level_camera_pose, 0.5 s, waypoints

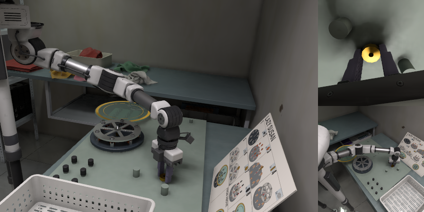R 57 551 755, 0 100 0, 60 0 -80, 31. Base. Camera 579, 2 36 93, 100 -7 0
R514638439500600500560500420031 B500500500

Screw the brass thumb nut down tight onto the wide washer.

R513624441500600500560500420000
